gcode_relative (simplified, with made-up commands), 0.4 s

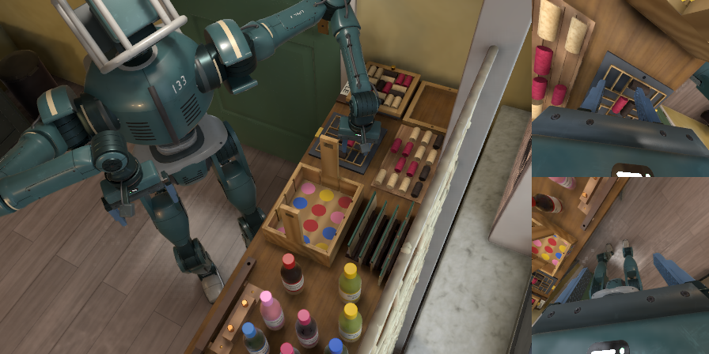R 333 -115 352, 0 0 -100, 0 -100 0, 110. L 240 464 63, -9 -5 -100, -59 -80 9, 51. Base. Camera 968 6 1221, -55 13 -82, 42 90 -13

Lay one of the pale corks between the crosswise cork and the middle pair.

T2 G91 G1 X43.2 Y40.5 Z-0.4 A1.6 B-0.2 C17.0 S51.1
